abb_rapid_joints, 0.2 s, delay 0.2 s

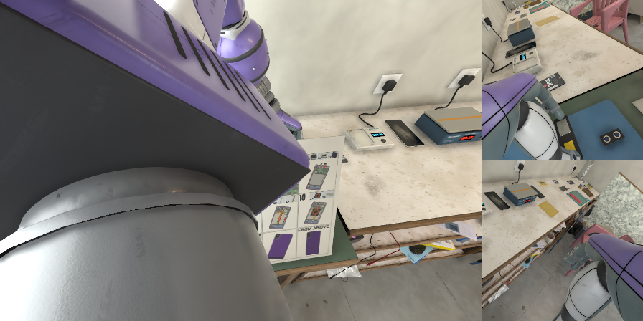R joints 123 24 -66 126 -97 113 -83, 356 -11 1253, 0 0 -100, 100 0 0, 96, tips 15 -12 123, 21 106 124, 4 106 125, -13 107 122. L joints -27 120 -24 95 52 30 64, 370 444 915, -5 -27 -96, -98 21 0, 33, tips 15 -14 125, 15 -79 126, 6 -45 67, -10 -41 59. Torso joints 496. Base. Head 70 50. Camera 76 73 1385, 22 61 -76, 94 -34 0
T_ROB_R: MoveAbsJ [123.0,23.6,-65.5,126.0,-97.2,113.5,-83.3], vmax, fine, tool0;
T_ROB_R: g_MoveTo 96.0;
T_ROB_R: Set_thumb [14.9,-12.0,123.1];
T_ROB_R: Set_index [21.1,105.6,124.2];
T_ROB_R: Set_middle [3.9,106.2,125.3];
T_ROB_R: Set_ring [-12.5,106.7,121.6];
T_ROB_L: MoveAbsJ [-27.2,120.1,-23.8,94.7,52.1,30.0,63.8], vmax, fine, tool0;
T_ROB_L: g_MoveTo 32.5;
T_ROB_L: Set_thumb [14.8,-14.1,124.8];
T_ROB_L: Set_index [14.7,-78.7,125.7];
T_ROB_L: Set_middle [6.2,-44.5,66.9];
T_ROB_L: Set_ring [-9.9,-41.4,58.6];
Set_torso [495.8];
Set_base [0.0,0.0,0.0];
Set_head [70.2,49.7];

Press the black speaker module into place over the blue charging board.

T_ROB_L: MoveAbsJ [-6.9,118.2,-48.8,107.4,57.0,31.3,48.2], vmax, fine, tool0;
T_ROB_L: g_MoveTo 17.0;
T_ROB_L: Set_thumb [14.8,-19.3,124.4];
T_ROB_L: Set_index [15.0,-73.4,125.3];
T_ROB_L: Set_middle [6.3,-44.5,66.8];
T_ROB_L: Set_ring [-9.9,-41.5,58.5];
Set_base [0.0,-0.1,0.0];
